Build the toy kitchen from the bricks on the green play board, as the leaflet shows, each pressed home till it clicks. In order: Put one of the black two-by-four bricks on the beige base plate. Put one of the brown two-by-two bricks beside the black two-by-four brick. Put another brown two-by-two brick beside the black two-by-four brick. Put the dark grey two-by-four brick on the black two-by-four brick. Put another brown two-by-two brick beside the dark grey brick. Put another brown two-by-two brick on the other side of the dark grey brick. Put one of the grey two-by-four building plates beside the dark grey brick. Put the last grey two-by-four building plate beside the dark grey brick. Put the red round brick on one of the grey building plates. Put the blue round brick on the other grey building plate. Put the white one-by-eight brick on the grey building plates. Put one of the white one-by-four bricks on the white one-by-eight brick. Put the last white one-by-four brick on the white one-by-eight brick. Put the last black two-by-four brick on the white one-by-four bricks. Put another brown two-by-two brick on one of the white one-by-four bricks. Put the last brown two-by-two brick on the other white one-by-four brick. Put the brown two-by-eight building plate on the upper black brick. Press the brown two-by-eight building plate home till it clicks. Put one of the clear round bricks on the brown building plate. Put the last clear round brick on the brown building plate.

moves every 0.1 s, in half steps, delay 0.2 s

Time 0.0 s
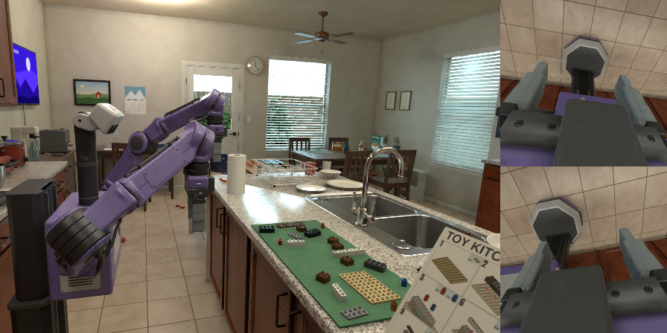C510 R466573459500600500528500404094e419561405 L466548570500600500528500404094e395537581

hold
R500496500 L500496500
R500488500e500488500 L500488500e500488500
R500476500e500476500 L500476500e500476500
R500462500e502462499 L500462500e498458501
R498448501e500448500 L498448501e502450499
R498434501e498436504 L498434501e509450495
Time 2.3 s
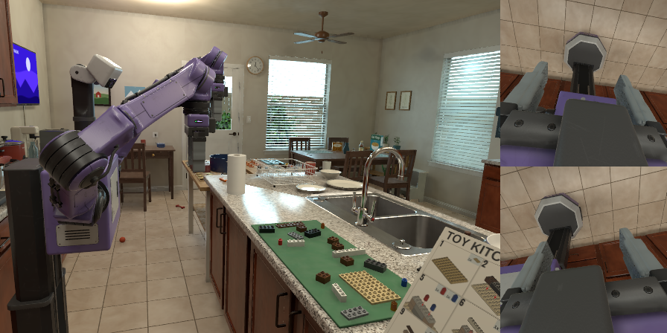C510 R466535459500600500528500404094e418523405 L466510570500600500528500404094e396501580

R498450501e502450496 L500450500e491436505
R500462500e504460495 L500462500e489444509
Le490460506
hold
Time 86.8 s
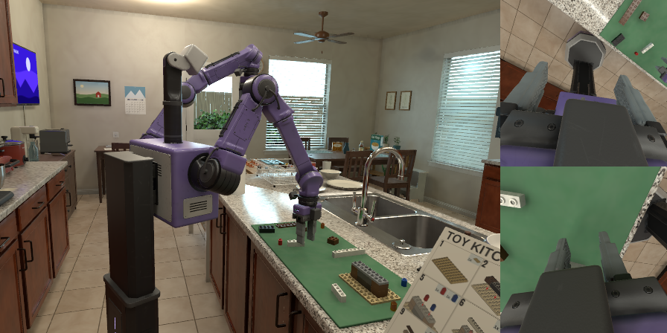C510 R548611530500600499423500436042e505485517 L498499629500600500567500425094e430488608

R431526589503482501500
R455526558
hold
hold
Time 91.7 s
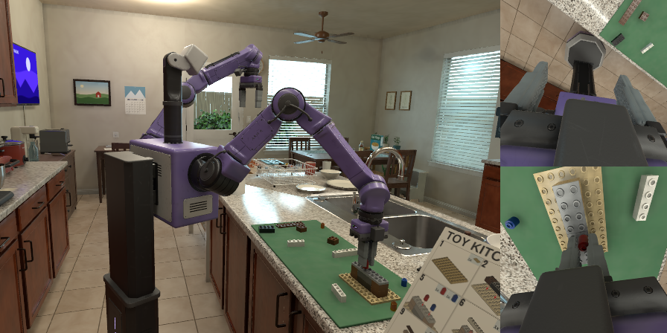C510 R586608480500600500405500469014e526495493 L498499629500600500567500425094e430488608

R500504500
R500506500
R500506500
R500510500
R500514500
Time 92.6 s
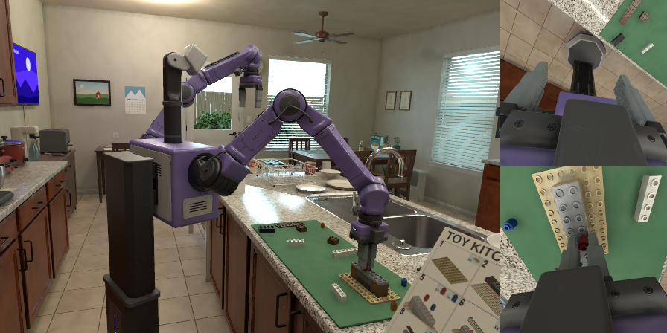C510 R586610480500600500405500469014e528496493 L498498629500600500567500425094e430488608

hold
hold
R500500500
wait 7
R500500500500500500522
hold
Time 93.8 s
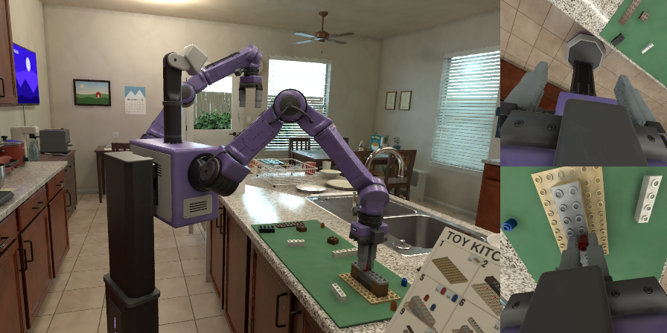C510 R586610480500600500405500469014e527496493 L498498629500600500567500425094e430488608

hold
hold
R500494500
R503478501
R514460501
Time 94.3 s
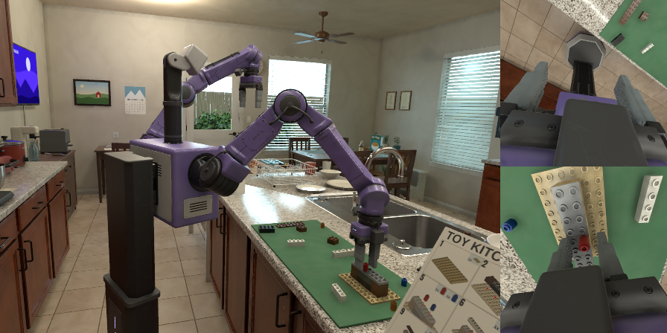C510 R586610480500600500405500469036e528496493 L498499629500600500567500425094e430488608

R547456505
R583464507
R610496510
R623526509
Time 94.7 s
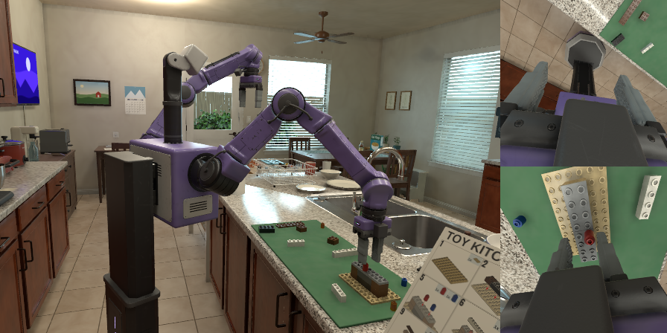C510 R590605480500600500405500469036e526495494 L498498629500600500567500425094e430488608

R622552510
R612562509
R585560506
R556550504
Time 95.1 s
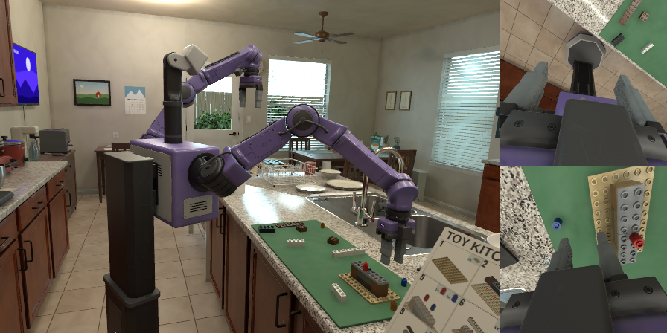C510 R608608482499600500405499468036e536506494 L498499629500600500567500425094e430488608

R529534502
hold
R504508500
hold
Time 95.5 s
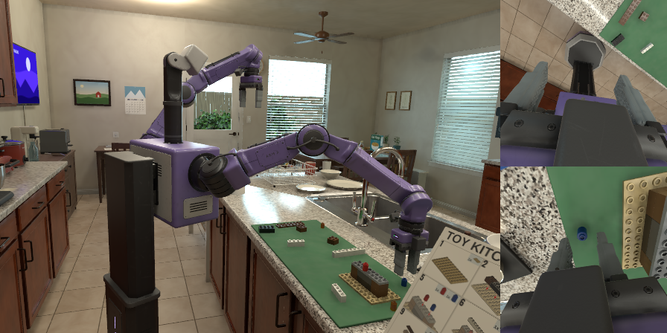C510 R617615483499600500405499469036e544519494 L498498629500600500567500425094e430488608

hold
hold
R499512503500500500492
R498522504
R498534504
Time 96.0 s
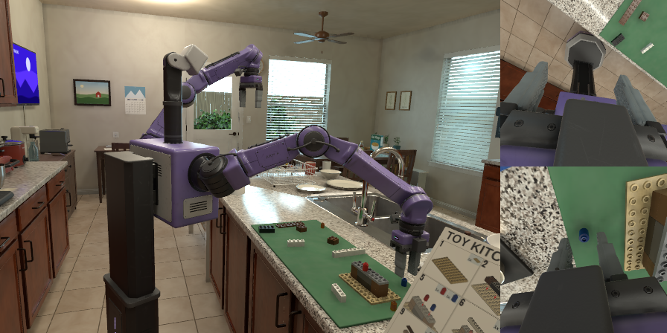C510 R617616483500600500405500469036e545520494 L498499629500600500567500425094e430488608

R499540503
R501532502
hold
hold
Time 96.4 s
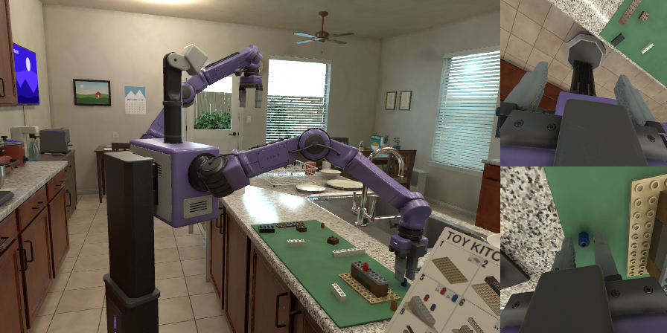C510 R617621483500600500405500469028e546523494 L498499629500600500567500425094e430488608

hold
hold
R500500500500500500472
hold
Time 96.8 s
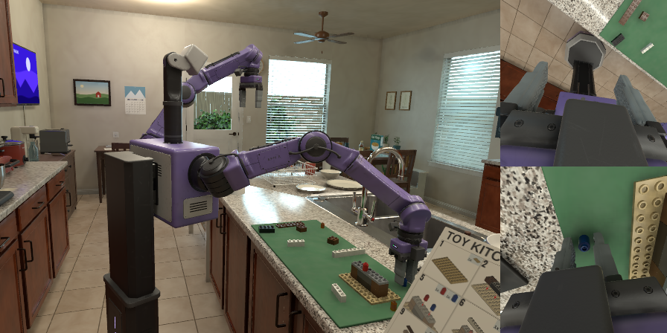C510 R617622483500600500405500469028e546524494 L498499629500600500567500425094e430488608

hold
hold
R497494499
R494472497
R484446493
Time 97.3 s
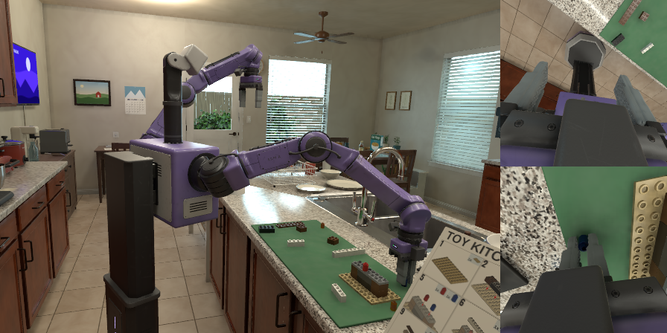C510 R617622483500600500405500469014e546524494 L498499629500600500567500425094e430488608

R454420476
R416408454
R378418434
R359438425
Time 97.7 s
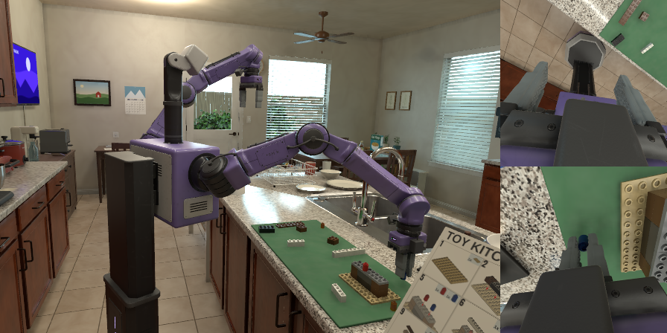C510 R614615481500600500405500468014e544519494 L499499629500600500567500425094e430488608

R374474435
R405502451
R444516472
hold
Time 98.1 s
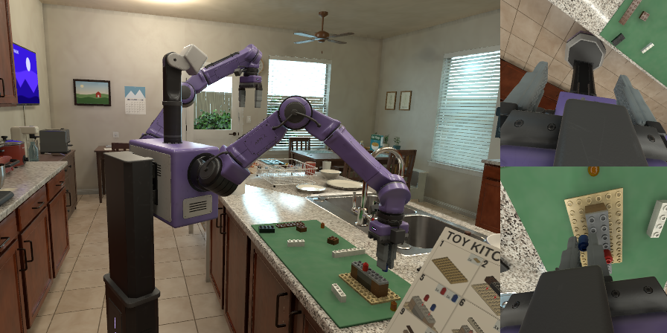C510 R595606471501600500405501469014e532501489 L498498629500600500567500425094e430488608

hold
hold
hold
R497498499
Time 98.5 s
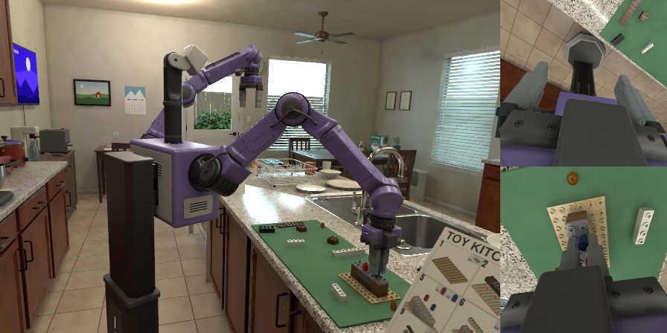C510 R590608469500600500405500469014e529499488 L498499629500600500567500425094e430488608

hold
R500502500
R500504500
R499506498
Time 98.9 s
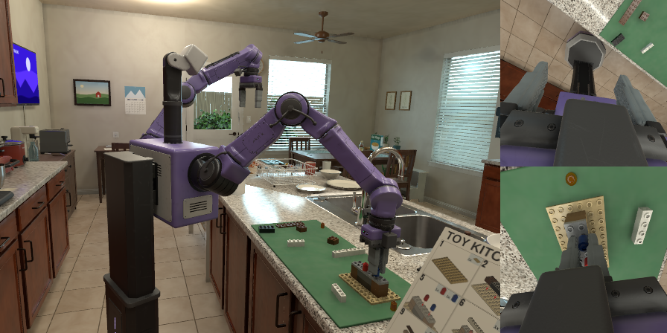C510 R590608469500600500405500469014e529498488 L498498629500600500567500425094e430488608

R499508498
R499512498
R500514500
R500514500
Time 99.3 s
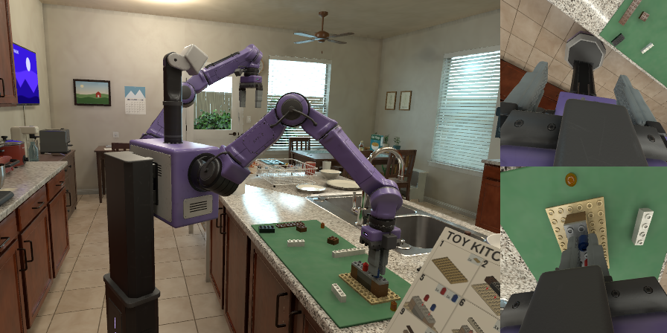C510 R590609469500600500405500469014e529499488 L498499629500600500567500425094e430488608

R500512500
hold
R500510500
hold
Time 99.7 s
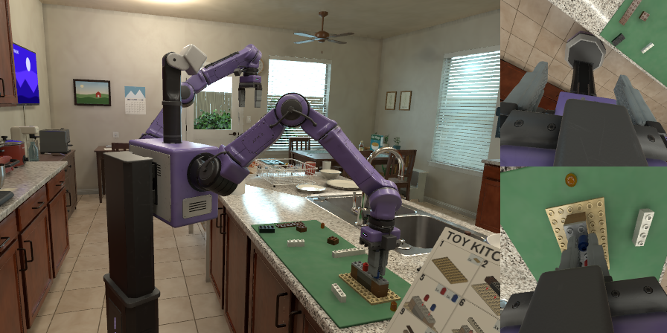C510 R590609469500600500405500469014e530499488 L498498629501600500567499425094e430488608

hold
R500504500
R501498502
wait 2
R500498500
R498500501
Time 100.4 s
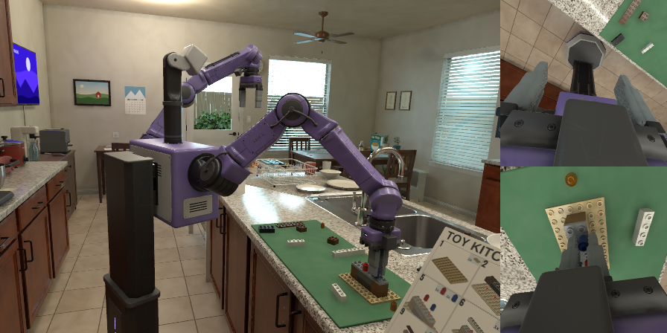C510 R590609469500600500405500469014e530499488 L498499629500600500567500425094e430488608

R498508501
R500514500
R500516500
hold
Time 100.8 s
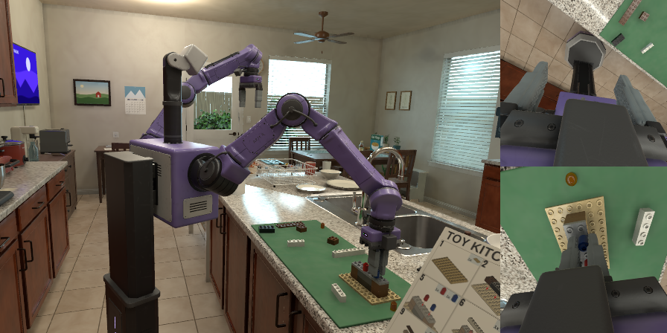C510 R590609469500600500405500469014e530499488 L498498629500600500567500425094e430488608

R500514500
R500512500
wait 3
R501504497
R501498497
hold
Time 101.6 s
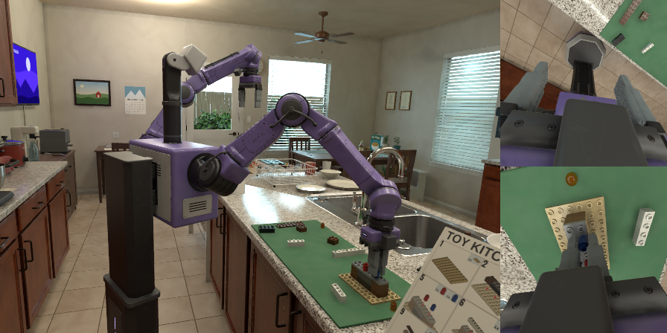C510 R590609469500600500405500469014e530499488 L498498629501600500567499425094e430488608

hold
R500498500
R500500500
R500508500
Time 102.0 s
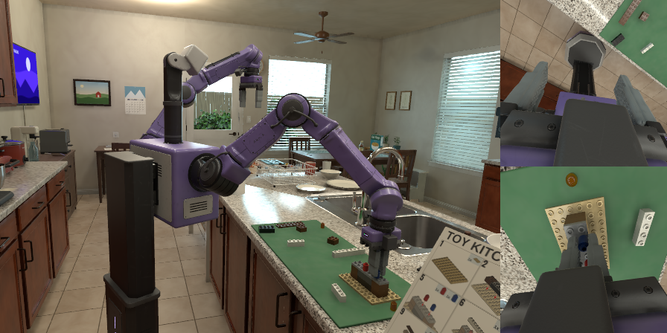C510 R590609469500600500405500469014e530499488 L498499629500600500567500425094e430488608

R500516500
R500516500
hold
R500506500
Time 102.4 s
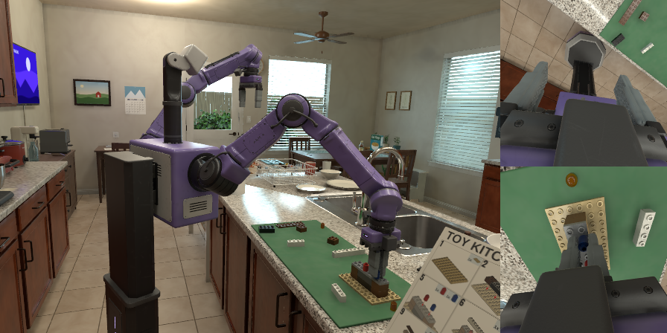C510 R590610469500600500405500469014e530500488 L498498629500600500567500425094e430488608

R500504500
hold
R500502500
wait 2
R500504500500500500522
hold
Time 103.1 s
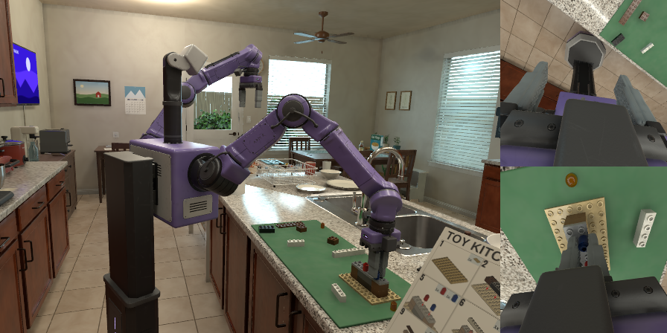C510 R590610469500600500405500469014e530500488 L498499629500600500567500425094e430488608

R500502500
hold
R500494500
R499478503500498500500
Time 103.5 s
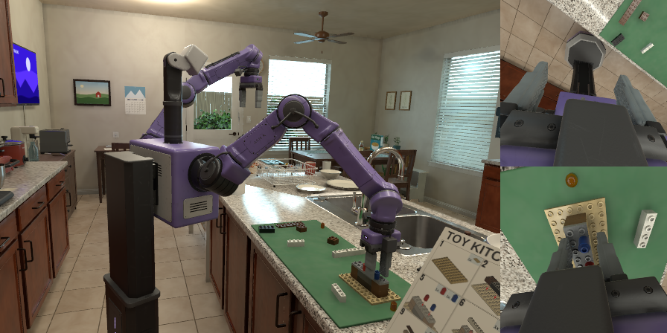C510 R590611469500600500405500469036e530500488 L498499629500600500567500425094e430488608

R501460513500492500500
R502450547500468500500
R504454583500442500500
R505470615500422500500e481480518
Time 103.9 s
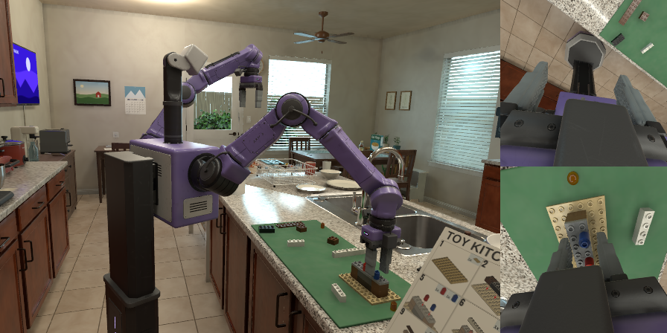C510 R590607469500600500406500467036e529499488 L498498629500600500567500425094e430488608

R508488632500412500500
R508504641500408500500
R510518640500406500500
R508526641500406500500
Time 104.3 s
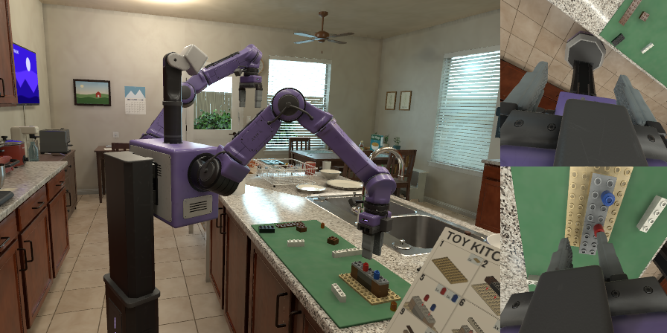C510 R592603489500600500430500429036e526495492 L498498629500600500567500425094e430488608

R508530641500406500500
R508532641502406499500
R507532639503408501500
R508534632503412501500
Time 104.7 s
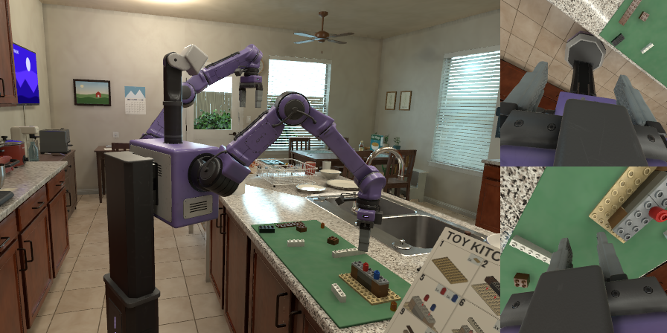C510 R593606508500600499467499406036e529497496 L498498629500600500567500425094e430488608

R506536622503418501500
R505538596502430499500
R503536568502446499500
R502526538502466499500
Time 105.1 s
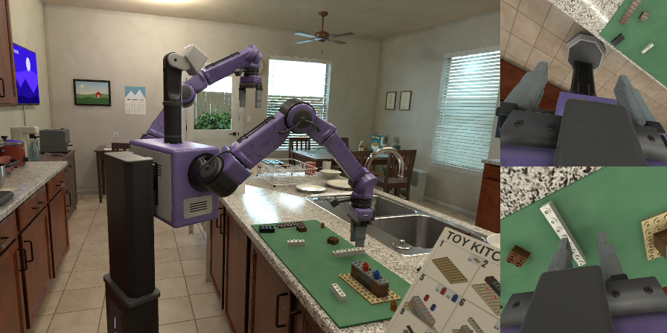C510 R594612528500600500513500401036e534503502 L498499629500600500567500425094e430488608

hold
hold
hold
hold
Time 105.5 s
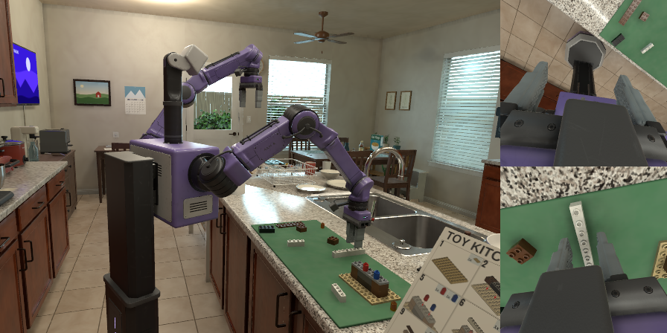C510 R594616534500600500532500405036e537507505 L498499629500600500567500425094e430488608

hold
R497512502500500500492
R494524501
R494536501
R496540500
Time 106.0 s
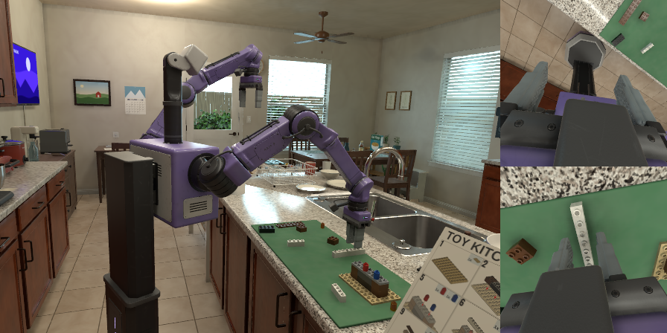C510 R594616534500600500532500405028e537507505 L498499629500600500567500425094e430488608

R498532501
hold
hold
hold
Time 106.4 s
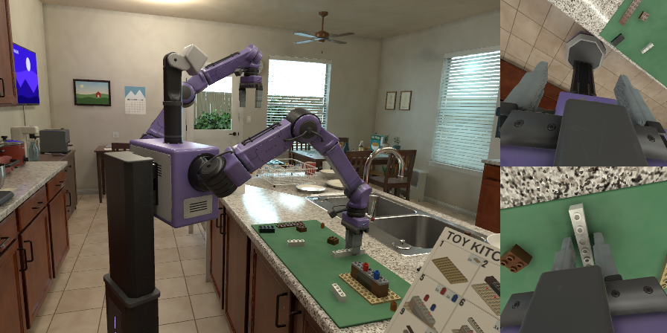C510 R594622534500600500532500405028e538510506 L498499629500600500567500425094e430488608

hold
R500500500500500500472
hold
hold
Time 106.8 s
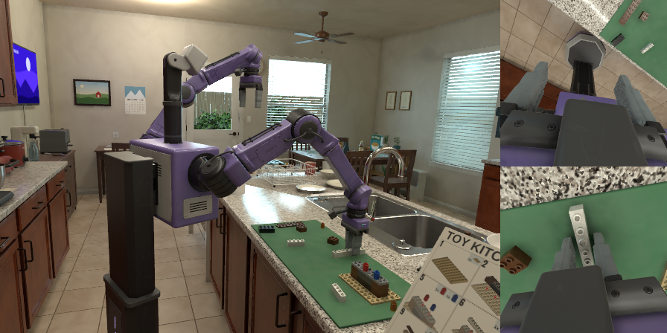C510 R594623535500600500532500405026e539511506 L498498629500600500567500425094e430488608

hold
R500496500
R501480497
R499460491500504500500
R499440466500524500500
R496430438498550501500
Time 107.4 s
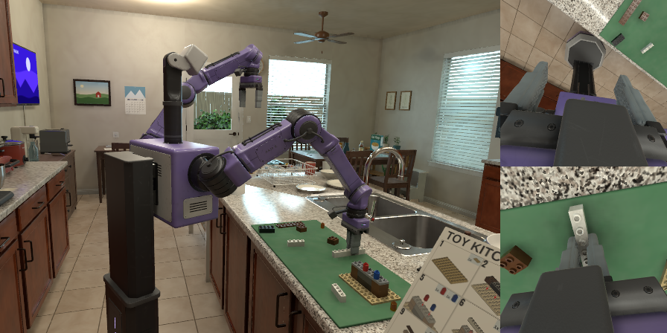C510 R594622534500600500532500405014e539510506 L498499629500600500567500425094e430488608

R498438409498572501500e466452462
R497450388498586501500
R497462376500592500500
R497470372500596500500
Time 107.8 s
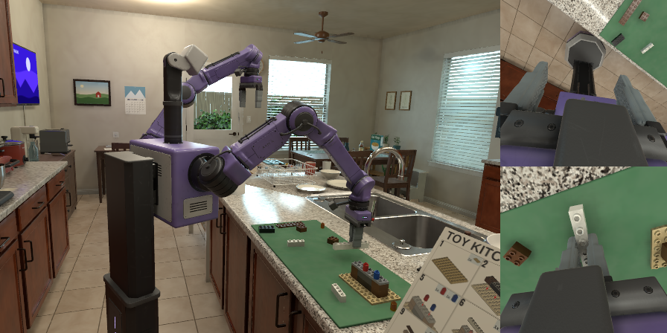C510 R594613527500600500514500401014e534504503 L498499629500600500567500425094e430488608

R497470372500596500500
R497470372498598501500
R495470373498598501500
R495472373498596501500
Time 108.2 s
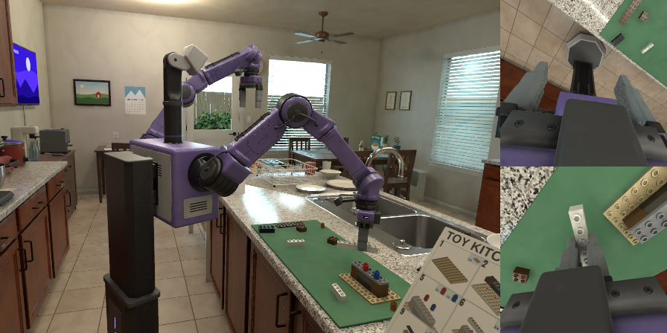C510 R593607508500600500465500406014e530498497 L498499629500600500566500425094e430488608

R497474376500592500500
R497480384500586500500
R498492406500572500500
R497504432498554501500
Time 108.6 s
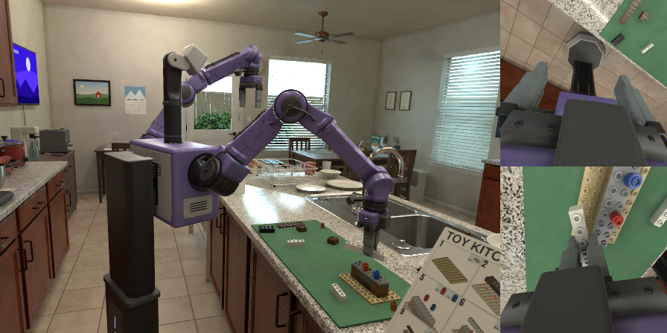C510 R593602487500600500419500441014e527496493 L498499629500600500567500425094e430488608

R498510462498534501500
hold
R500502496499508498500
R499500498
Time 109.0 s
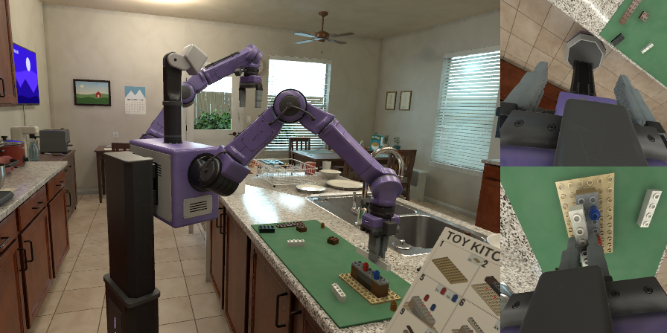C510 R592602476499600500406500465014e528497492 L498498629500600500567500425094e430488608

hold
hold
R499508498
R497518499
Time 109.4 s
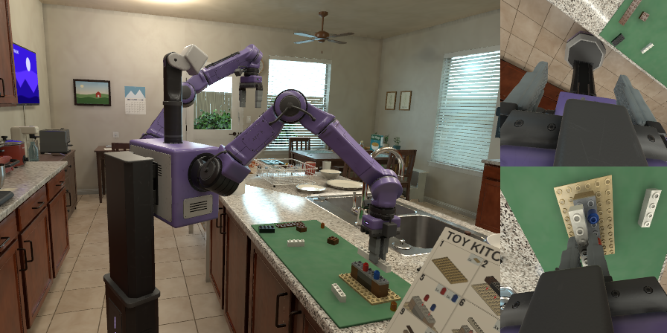C510 R592603476500600500405500468014e528497492 L498499629500600500567500425094e430488608

R497528499
R497532499
R497526499
R498520501
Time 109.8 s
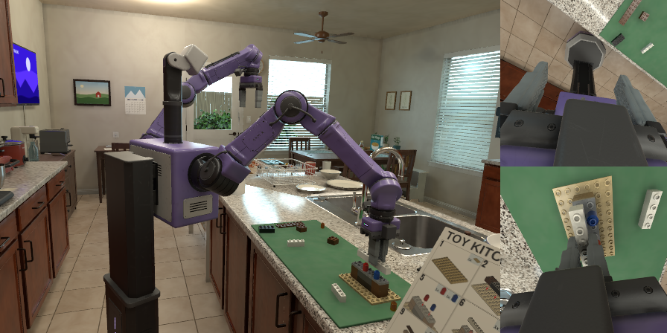C510 R592605475500600500405500468014e529497492 L498499629500600500567500425094e430488608

R498514501
R498510501
R500506500
R500504500
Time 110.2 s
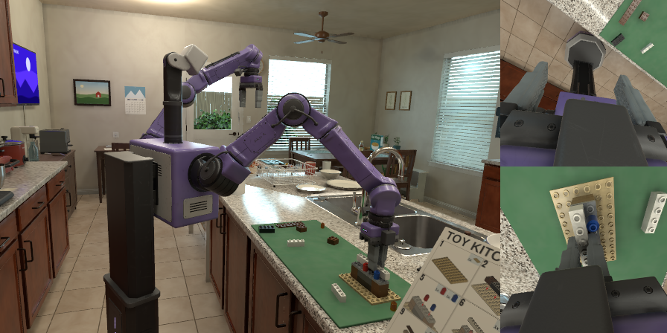C510 R592609475500600500405500468014e530499492 L498499629500600500567500425094e430488608

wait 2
R500512500
R500520500
R500530500
R500538500
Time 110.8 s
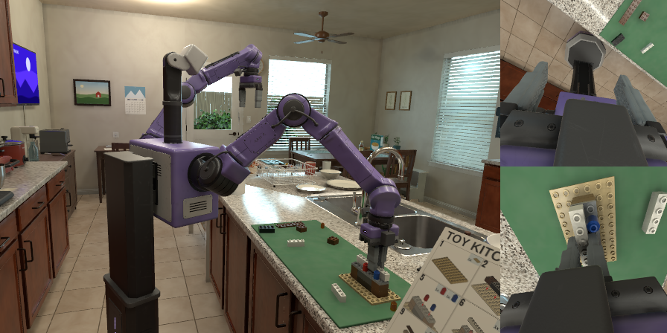C510 R592609476500600500405500468014e531500491 L498498629501600500567500425094e430488608

R500538500
R500530500
R500518500
R500504500
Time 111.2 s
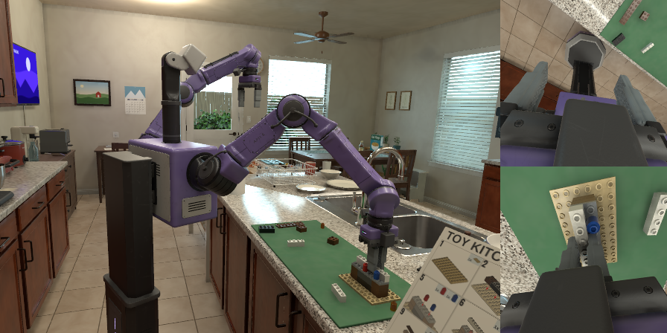C510 R592610476501600500405501468014e531500491 L497498629501600500567499425094e430488608

R500502500
hold
R500502500
hold
